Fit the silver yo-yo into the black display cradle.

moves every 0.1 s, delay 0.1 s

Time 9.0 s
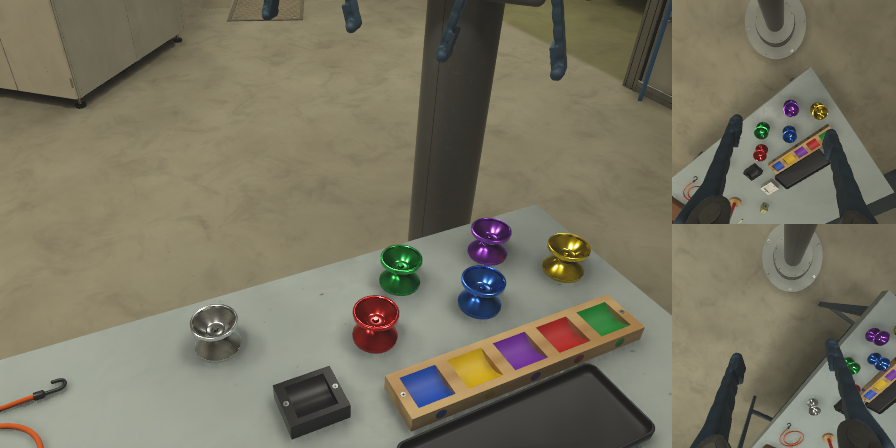C537 R490577474500600500591500458124e423521524 L550574426500600500591500458124e633511428

hold
L493503496499501501500
L482507489497502503500
L466514481495504505500
L454519474492506508500
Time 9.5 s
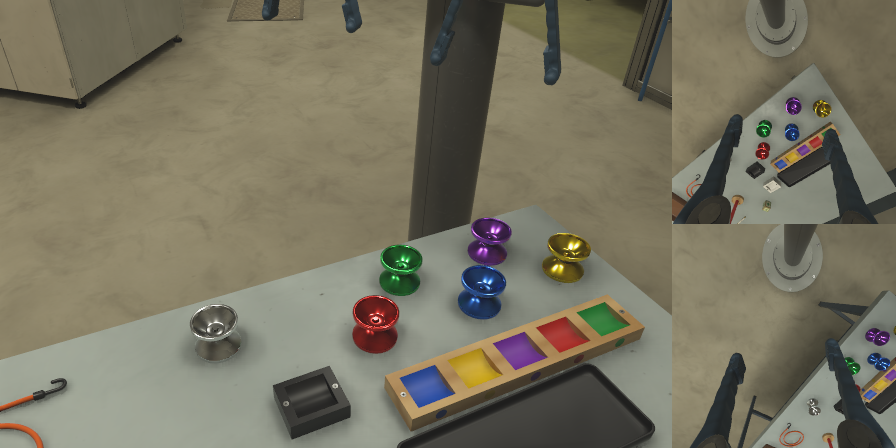C537 R490577474500600500591500458124e423521523 L545576423497600498590501457124e630512427

L445523469490507510500
L442524467489508511500
L441525466489508511500
L441526466488508511500
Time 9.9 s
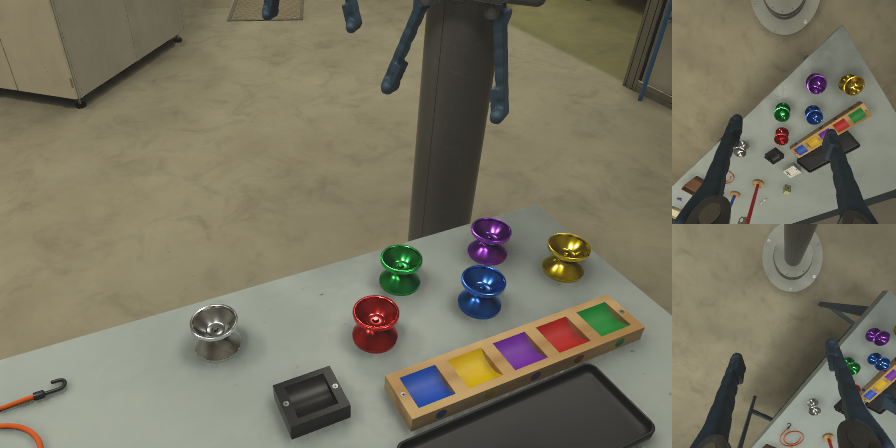C537 R490577474500600500591500458124e423521523 L526584413486598488586506449124e619518424

L441527466487508511500
L442527466487508511490
L442528466487508511500
L443529466487508510472
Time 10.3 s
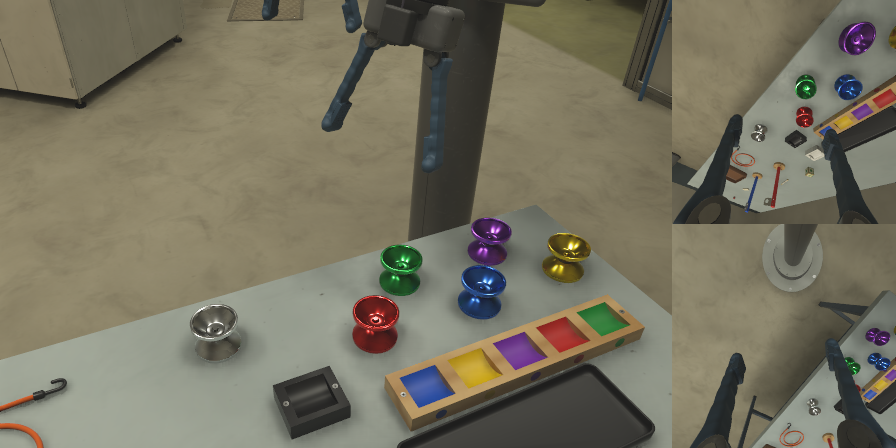C537 R490577474500600500591500458124e423521523 L509592403475594478581508441124e610524423

L444531466486507510500
L444532466486507510462
L446533467486507510500e467539506
L447535467485507510500
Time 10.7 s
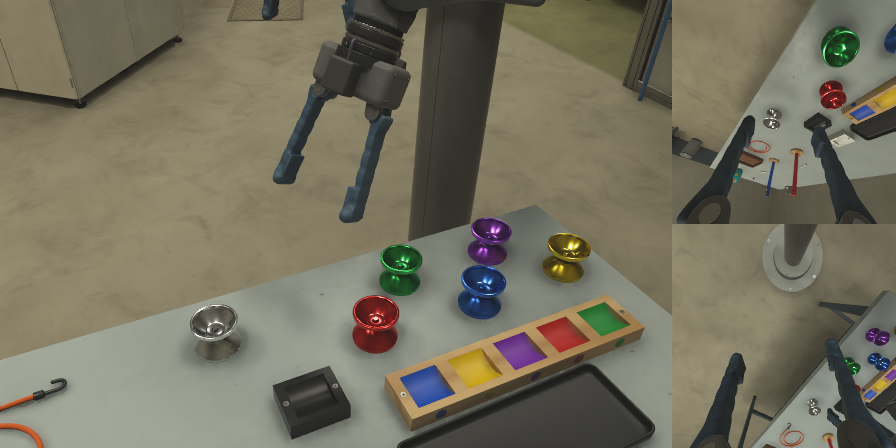C537 R490577474500600500591500458124e423521523 L488604391462586467574507433086e595537424

L451537469485507509500
L457538471485506509500
L466534477486505508500
L475529482488504507500
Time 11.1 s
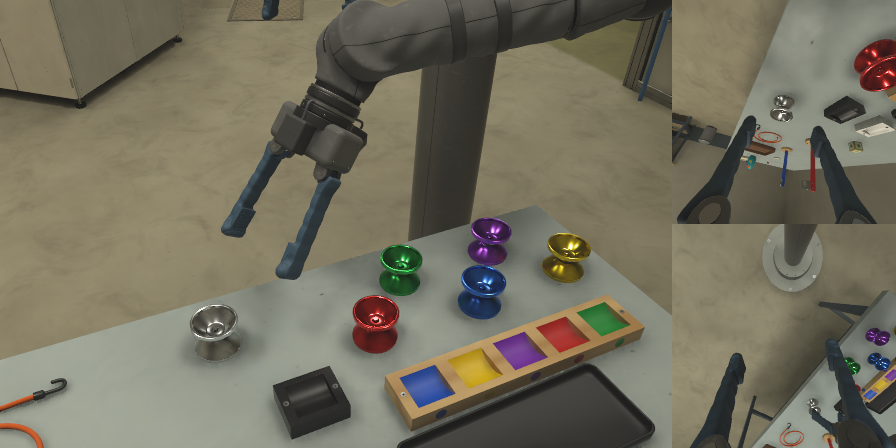C537 R490577474500600500591500458124e423521523 L473616381452576457568503427086e585550428

L485520489491503505500
L492512494495502503500
hold
hold
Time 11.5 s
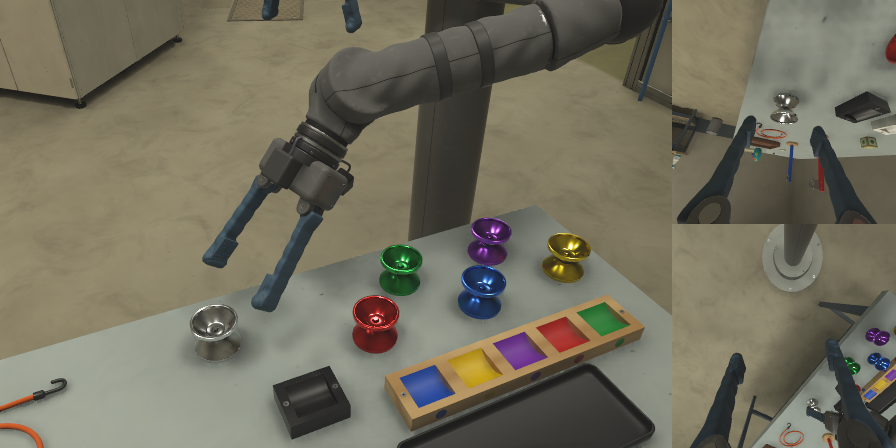C537 R490577474500600500591500458124e423521523 L469621379447571454566500425086e582555429

L500500499
hold
L499502498
L494509494
L487517489500500500494
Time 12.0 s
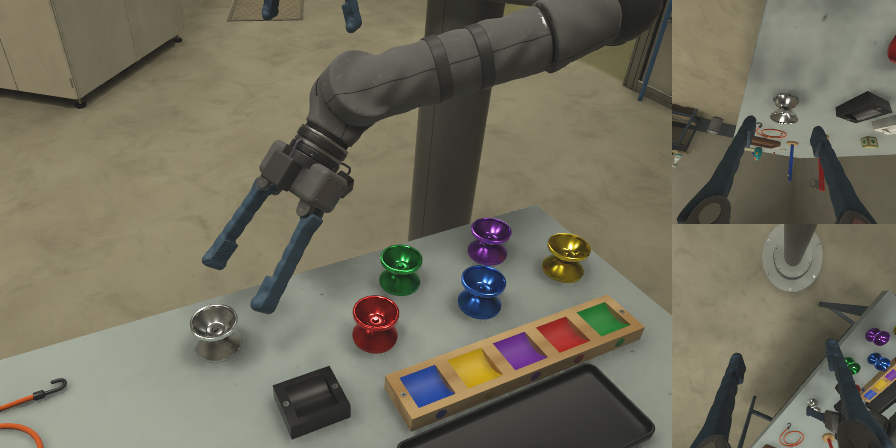C537 R490577474500600500591500458124e423521524 L469621378447571453566500425086e581556430

L483522485
L483523485500500500484
L487518488
L491512492
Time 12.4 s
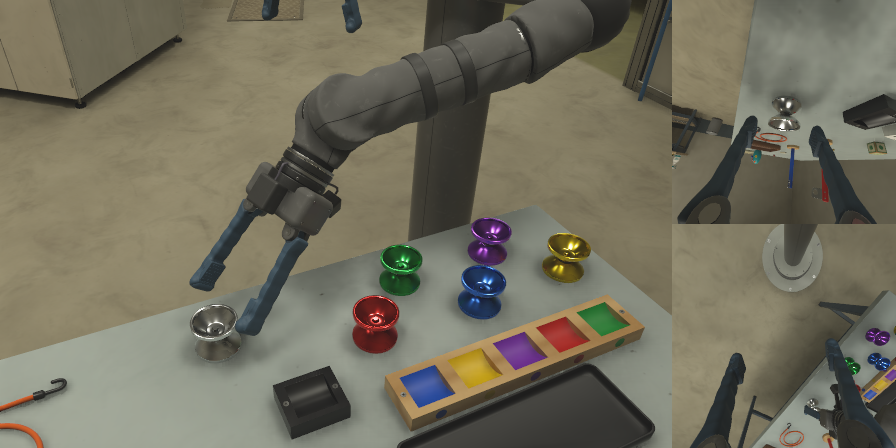C537 R490577474500600500591500458124e423521523 L464628374447571454566500425070e572560436

L495506496
hold
hold
L500501499500500500472
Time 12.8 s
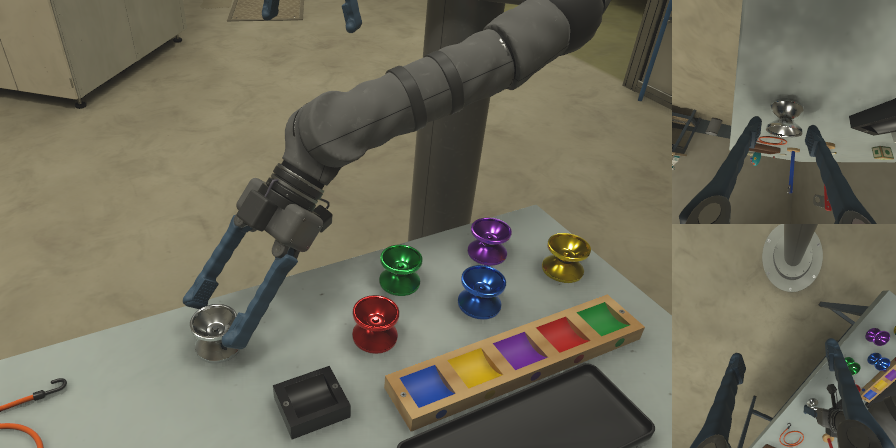C537 R490577474500600500591500458124e423521523 L462630372447571454566500425070e569562437

hold
hold
L500500500
hold
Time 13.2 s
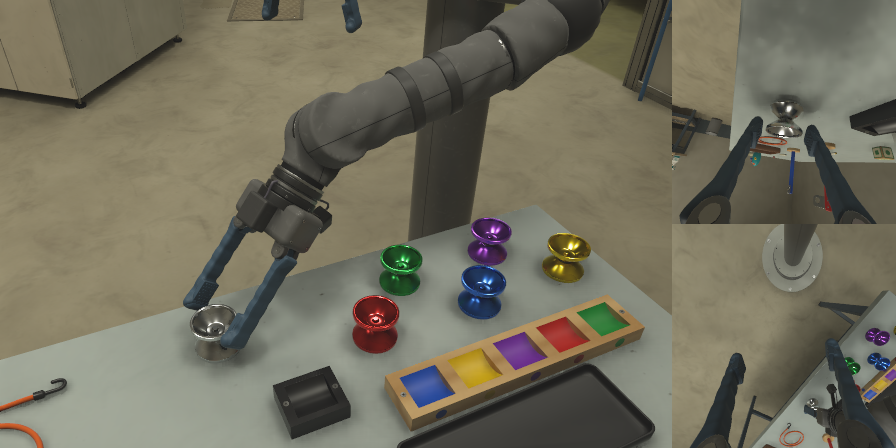C537 R490577474500600500591500458124e423521524 L462631372447571454566500425055e569562438

hold
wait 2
L500486500502498502500
L501471499504497504500
L507454495508495507500
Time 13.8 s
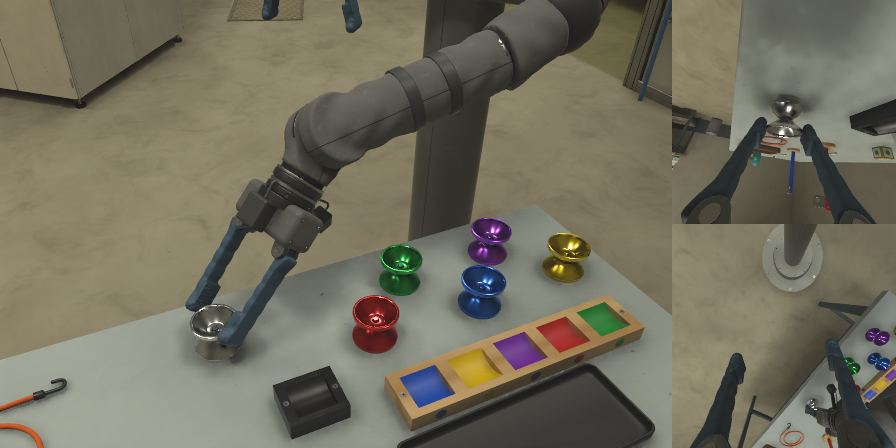C537 R490577474500600500591500458124e423521524 L462629372447571454567501425054e570560436

L512448493512492509500
L512460493519482514500
L507477497526472520500e514501494
L502493499532461525500e506514501
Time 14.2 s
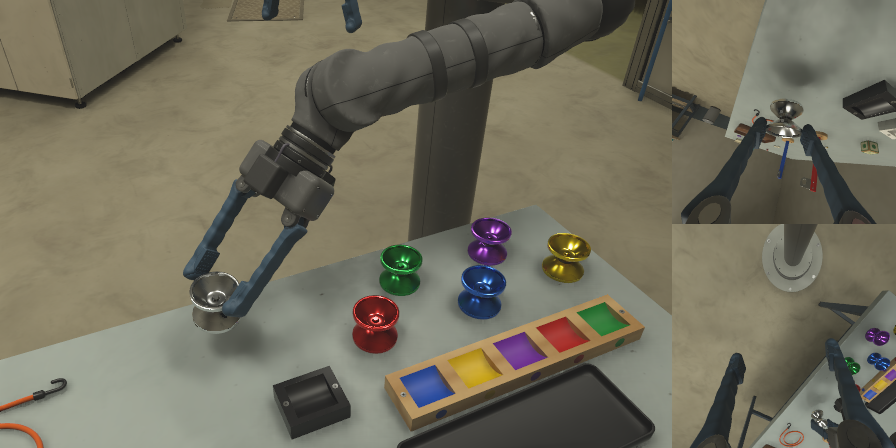C537 R490577474500600500591500458124e423521524 L465614370444571457575521437054e577554431

L501499500536455528500
L501500499538451529500
L500499500539450530500
L499500500539449530500
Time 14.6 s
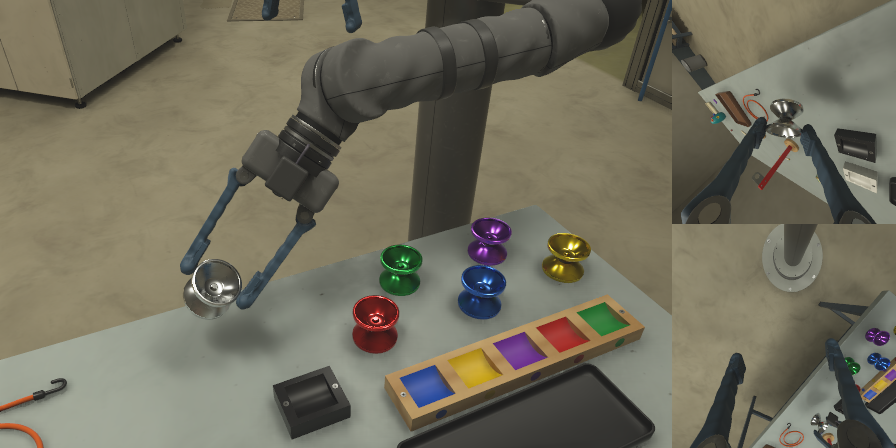C537 R490577474500600500591500458124e423521524 L466613370444571458580560496054e578560432

L500500500539449530500
L500500500539449530500
L500500500539450530500e499511504
L500500500537453529500e500505502
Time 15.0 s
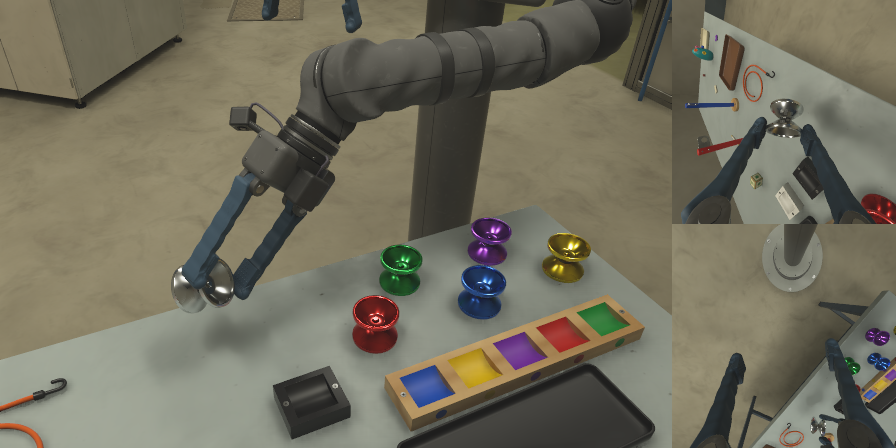C537 R490577474500600500591500458124e423521524 L465613370444571458538567563054e577565434

L502500498533457526500e502504501
L511495493527468520500
L523490486521480515500
L538491477516488512500
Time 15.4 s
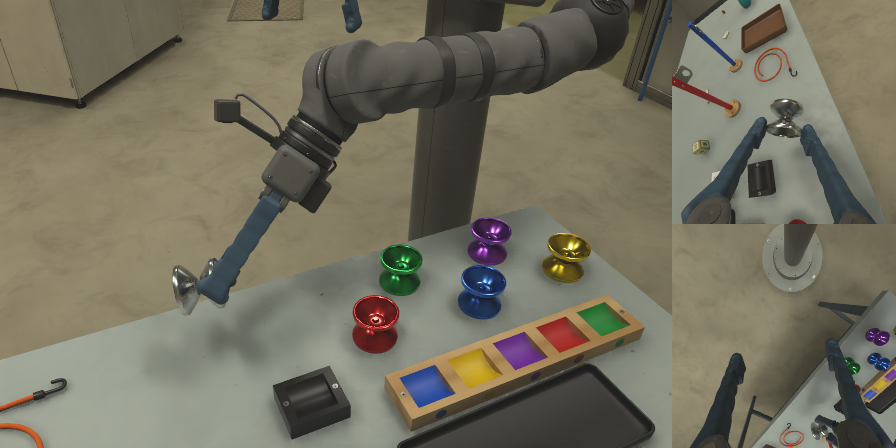C537 R490577474500600500591500458124e423521524 L467613369443571459486541590054e579566434

L548497471515491510500
L554507467515492510500
L553515468515492509500
L547524472515492509500
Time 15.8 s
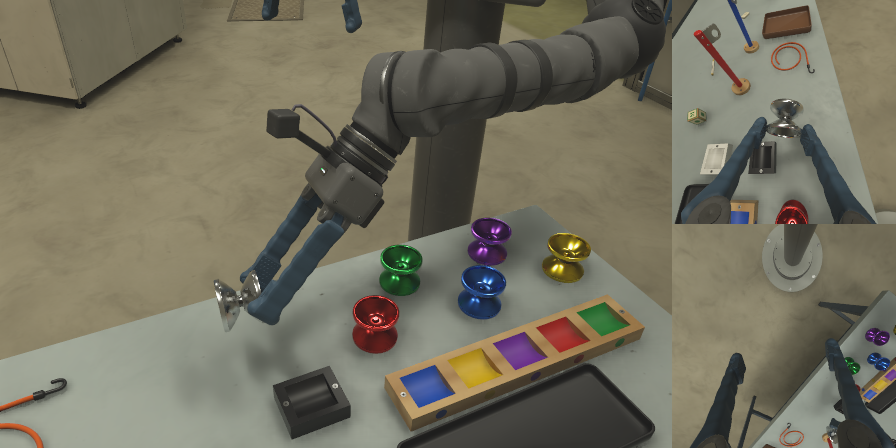C537 R490577474500600500591500458124e423521524 L480612361440571464473525593054e589567431

L537530478514492508500
L524532486512493507500
L514529492509495505500
L506520497505497503500
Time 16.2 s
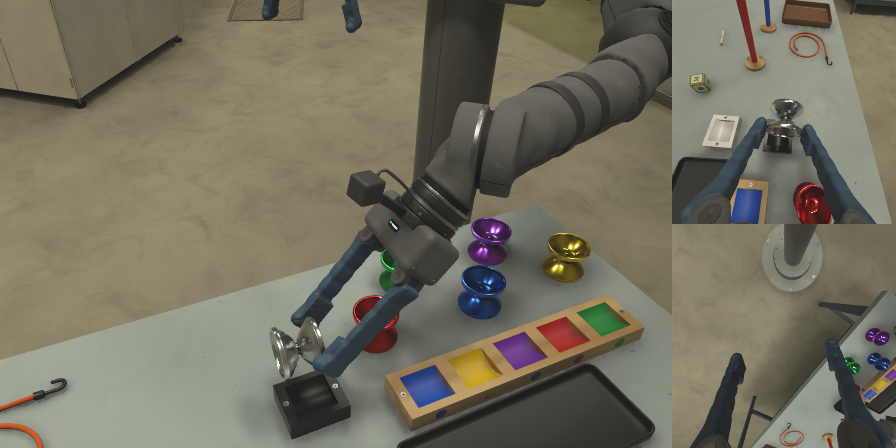C537 R490577474500600500591500458124e423521524 L494622352435571471463504593054e594572431

hold
L500503500501499500500
hold
L500500500
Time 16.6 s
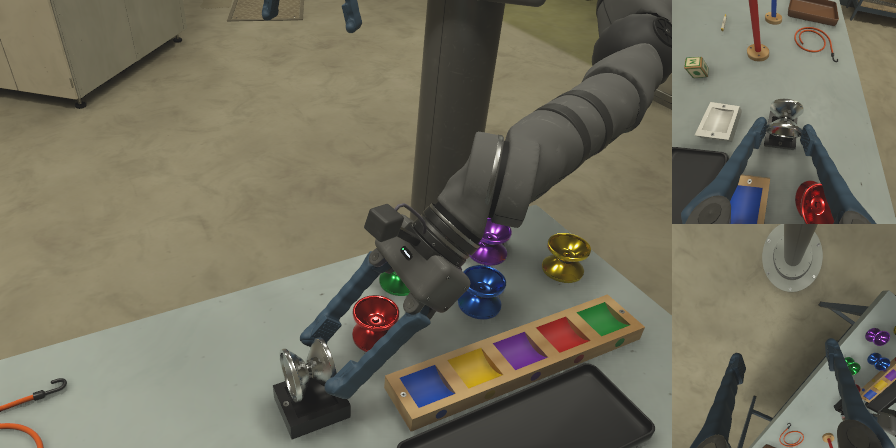C537 R490577474500600500591500458124e423521523 L495625352435571472461500592054e593573432

hold
L501503500
L502507499500500501500
L502511500
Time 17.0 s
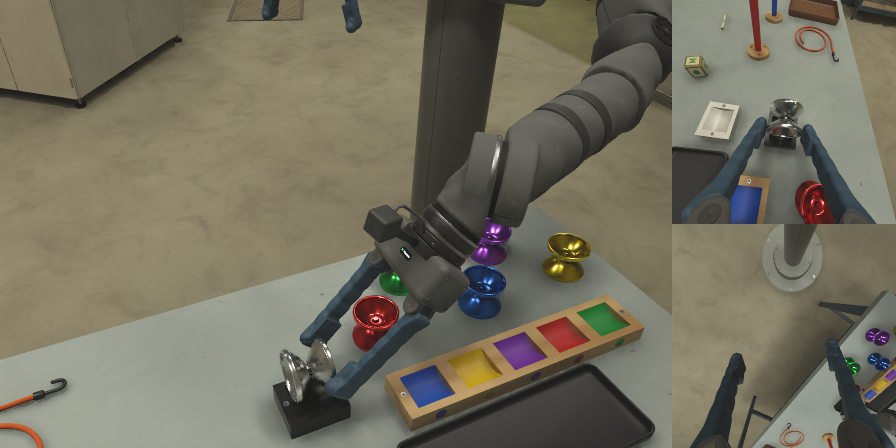C537 R490577474500600500591500458124e423521524 L495626352435571472461500592054e593573432

L501512500
L500511500
L500509500
L500507500
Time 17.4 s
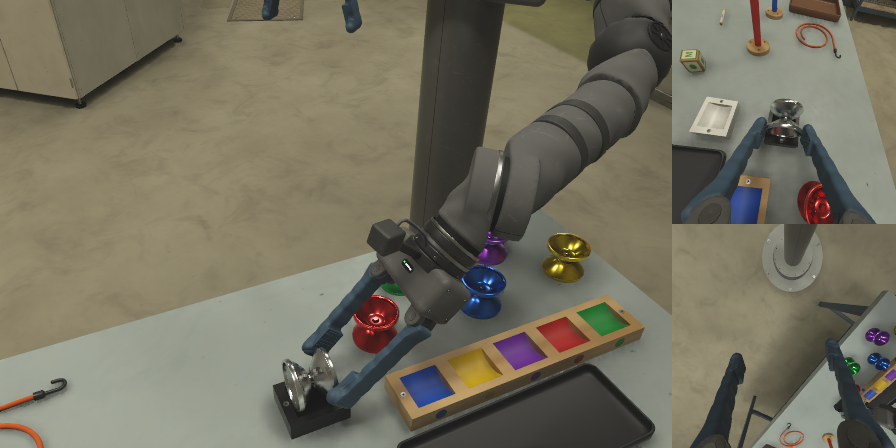C537 R490577474500600500591500458124e423521524 L495630352434570472461500592054e592574433

L500506500
hold
L500502500
hold
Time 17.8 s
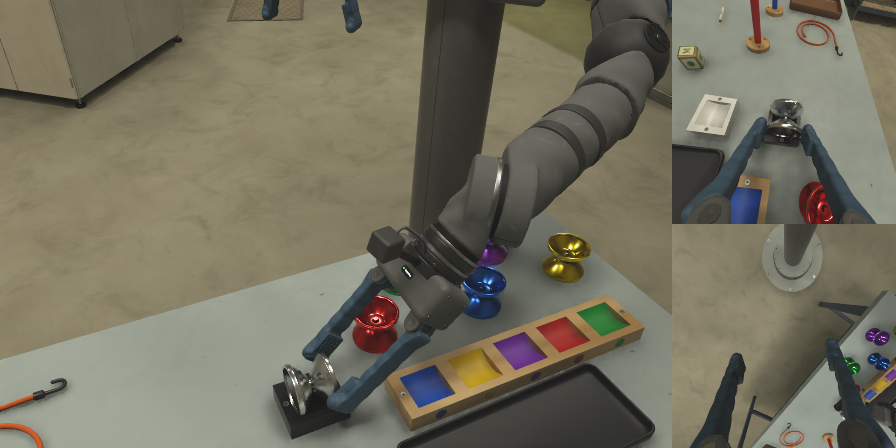C537 R490577474500600500591500458124e423521524 L496631352434570472461500592054e592575433

hold
L500502500500500500519
hold
hold
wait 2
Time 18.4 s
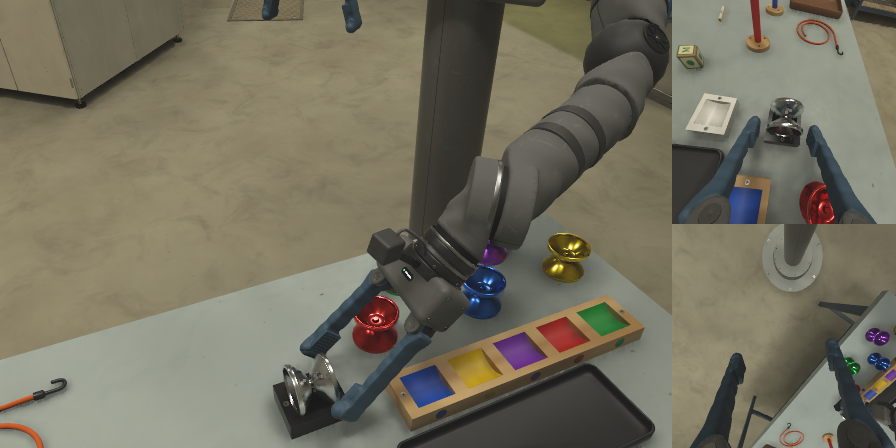C537 R490577474500600500591500458124e423521524 L496632352434570472461500592073e592575433

hold
L501495500500500500512
L504487502
L509473504
L515460506e534496492
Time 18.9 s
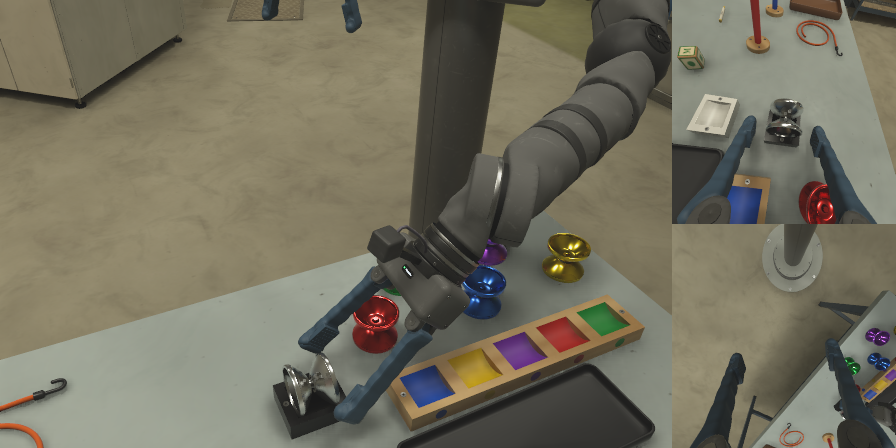C537 R490577474500600500591500458124e423521524 L496629352434570472461500592085e595575432

L520450508
L522447509
L520452509
L516462507
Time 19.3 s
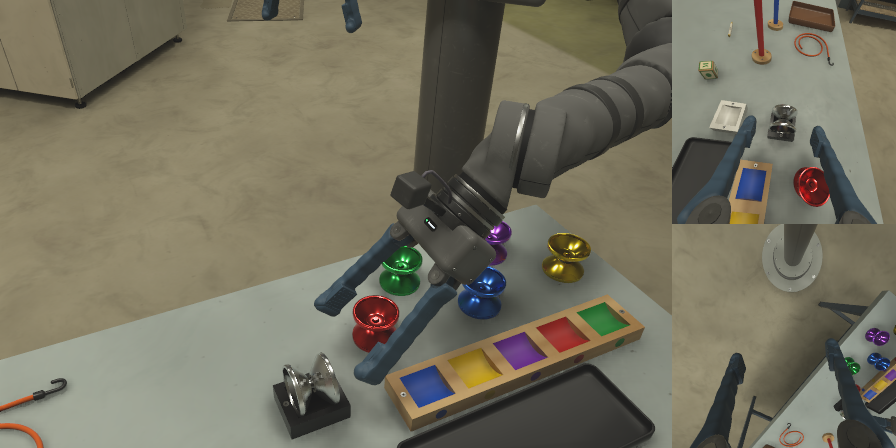C537 R490577474500600500591500458124e423521524 L502614355435570472461500592085e608572429

L510475505
hold
hold
hold
